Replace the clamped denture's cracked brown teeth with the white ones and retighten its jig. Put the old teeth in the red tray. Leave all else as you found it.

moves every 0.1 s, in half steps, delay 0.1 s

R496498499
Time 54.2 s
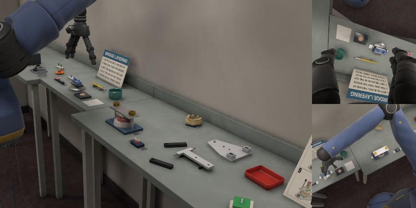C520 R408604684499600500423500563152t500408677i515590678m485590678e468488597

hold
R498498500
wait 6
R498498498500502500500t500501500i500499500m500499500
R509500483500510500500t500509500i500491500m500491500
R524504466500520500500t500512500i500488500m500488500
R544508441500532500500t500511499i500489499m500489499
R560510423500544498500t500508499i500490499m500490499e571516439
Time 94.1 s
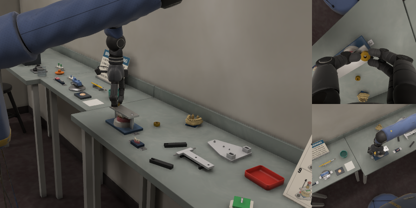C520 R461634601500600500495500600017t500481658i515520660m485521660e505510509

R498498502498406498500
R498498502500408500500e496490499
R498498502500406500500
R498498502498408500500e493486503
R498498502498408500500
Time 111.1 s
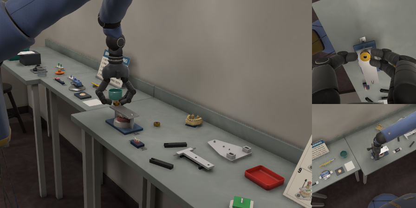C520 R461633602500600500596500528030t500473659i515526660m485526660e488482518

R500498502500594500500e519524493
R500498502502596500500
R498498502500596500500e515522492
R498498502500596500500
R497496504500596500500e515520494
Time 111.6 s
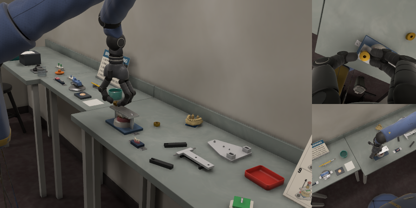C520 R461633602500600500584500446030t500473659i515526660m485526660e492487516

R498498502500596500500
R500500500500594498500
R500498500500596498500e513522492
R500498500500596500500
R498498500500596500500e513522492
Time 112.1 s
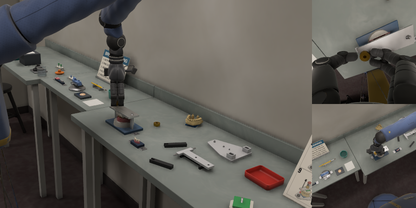C520 R461633603500600500507500400030t500473659i515526660m485526660e496493514

R498498500500596500500
R498498500500594500500e513520492
R498498500500594500500
R500498498500596498500e513520492
R498498498500596498500
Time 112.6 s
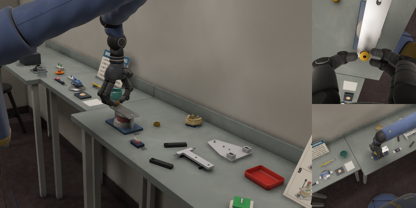C520 R462633602500600500425499434030t500473659i515526660m485526660e499498513

R496498499500596500500e512520492
R496500497500596500500
R496498499500596500500e512520492
R496498499500592500500
R496498497500592500500e509518493
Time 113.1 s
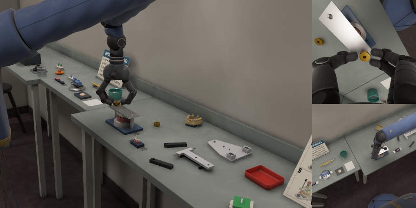C520 R462633602500600500402500520030t500473659i515526660m485526660e502503511

R496498499502592500500
R496498499500592498500
R496500499500592500500t500506500i500495500m500495500e509520497
R494498501500590500500
R496498501500580500500i500495500m500495500
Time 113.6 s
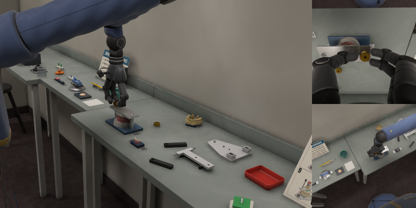C520 R462633601500600500453500588028t500474659i515525660m485525660e504508510

R496498499500546500500t500503500i500495500m500495500
Rt500497500i500495500m500499500
Rt500498499i500499499m500499499
Rt500501498i500498498m500497498
R498498500500488500500t500504498i500497498m500495498e498496498
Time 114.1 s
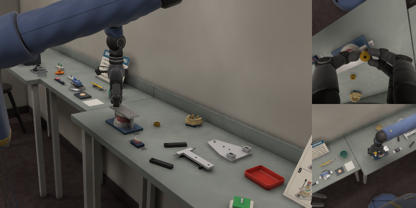C520 R461633601500600500489500599021t500477659i515519661m485521661e505510510

R498498500500452500500t500505498i500496498m500495498
R498496500500418500500i500496498m500495498e496490497
R500496500500406500500t500505499i500495498m500495498
R500496502500404498500m500494498e494484501
R500496502500406498500i500494498
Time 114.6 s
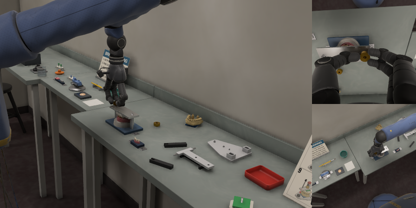C520 R462634601499600500441500581018t500479657i515519660m485520660e504508510

R498496502500404500500t500504498e492484501
R500496502500404500500
R500498502500406500500e494486501
R498498502500406500500
R497496504500406500500
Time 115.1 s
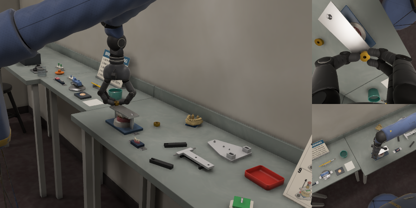C520 R462633602500600500400500503017t500479658i515518660m485519660e501502511

R497496504500406500500e491484505
R497496504500404498500
R495498503500404498500e489482506
R495496503498406500500
R496496501498406500500
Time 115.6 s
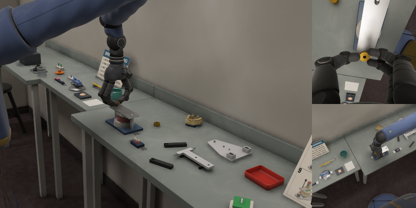C520 R462633602500600500436500423017t500479658i515518660m485519660e498497513

R496496501500406500500e492486501
R496496501500406500500
R496496501498406500500e488482508
R494496501498404500500
R494496501500404500500e489482504
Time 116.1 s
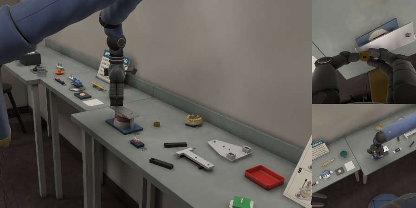C520 R461633602500600500521500402017t500479658i515518660m485519660e495492515

R494496501500406500500
R494496499500406500500
R494496499500406500500e487482504
R496498499498406500500
R496498499498404498500
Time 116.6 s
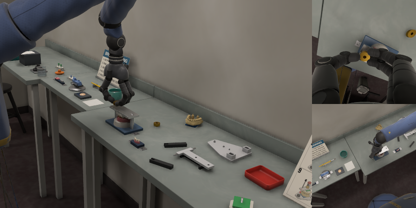C520 R461633602500600500590500456017t500479658i515517660m485519660e492487516

R496496497500406500500e488482502
R496494497500406500500
R496494499500430500500
R498494500500470500500
R498494500500494500500
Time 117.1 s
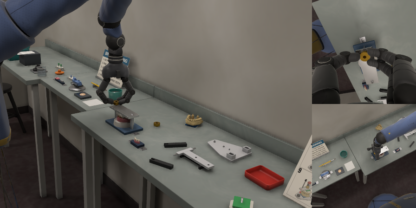C520 R461633602500600500593500537017t500479658i515517660m485519660e488481518

Rt500504498i500497498m500496498
Rt500503499m500497499
hold
hold
R496494501
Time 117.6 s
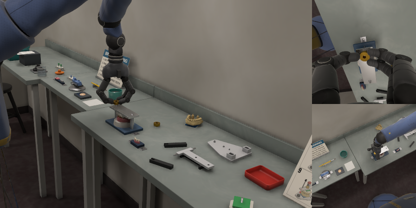C520 R461632602500600500592500540017t500478658i515517660m485519660e488481517

R496490501
R498484502
R497478504500498500500
R488478520500490500500
R476482545500482500500e477488541
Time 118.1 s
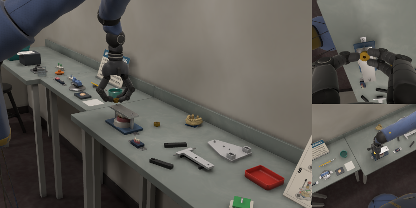C520 R461629602500600500592500540017t500478659i515517660m485519660e487479516

R469492566498478498500e473494566
R463504575498474498500e477508577
R467528563500478500500e490524573
R478552545502486500500e502538563
R488572524502492500500t500505498i500497499e514552551
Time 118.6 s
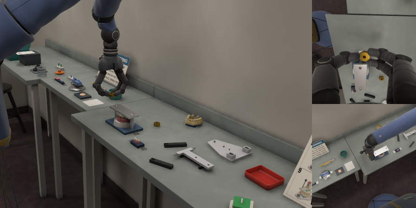C520 R453630618500600499581500558017t500478659i515517660m485519660e481479534

R492580509t500505497m500496498e519558542
R496570501t500506497
R498548500i500496498
R498528500
R496516499t500505497
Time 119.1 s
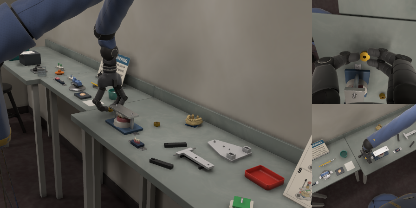C520 R452649622500600500579500561017t500479658i515517660m485519660e484492544

R496510499t500502499i500498499m500498499
Rt500499500i500501500m500501500
Rt500498500i500502500m500502500
Rt500497500i500503500m500503500
Rt500496500i500504500m500504500
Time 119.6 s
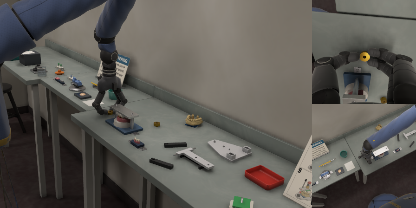C520 R452652621500600500579500561019t500477658i515519660m485520660e485494545

Rt500492500i500510500m500509500
hold
hold
hold
hold
